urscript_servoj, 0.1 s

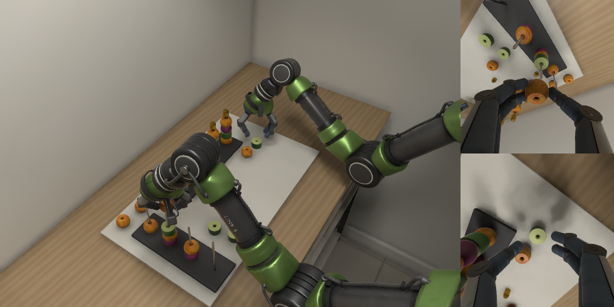R joints 19 24 99 29 -93 141, 615 -346 70, 0 0 -100, -87 -50 0, 45, tips 0 -31 145, 12 30 147, -12 30 147. L joints -13 32 105 -21 -97 -131, 666 94 188, 21 -26 -94, 77 63 0, 29, tips 0 24 145, 12 -22 147, -12 -21 147. Torso joints 588. Base. Camera 300 519 900, 30 -63 -71, -90 -43 0
servoj([0.3255, 0.4209, 1.7192, 0.4999, -1.6228, 2.4575]) # right
rq_move(165) # right
set_thumb([0.000, -0.031, 0.145]) # right
set_index([0.012, 0.030, 0.147]) # right
set_middle([-0.012, 0.030, 0.147]) # right
servoj([-0.2298, 0.5667, 1.8314, -0.3616, -1.6990, -2.2778]) # left
rq_move(197) # left
set_thumb([0.000, 0.024, 0.145]) # left
set_index([0.012, -0.022, 0.147]) # left
set_middle([-0.012, -0.021, 0.147]) # left
set_torso([0.588])
set_base([0.000, 0.000, 0.0000])

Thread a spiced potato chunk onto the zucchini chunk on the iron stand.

servoj([0.3258, 0.4204, 1.7205, 0.5000, -1.6238, 2.4577]) # right
servoj([-0.2189, 0.5706, 1.8146, -0.3675, -1.6789, -2.2738]) # left
rq_move(227) # left
set_thumb([0.000, 0.015, 0.142]) # left
set_index([0.012, -0.015, 0.144]) # left
set_middle([-0.012, -0.013, 0.145]) # left
set_base([0.000, 0.000, 0.0005])
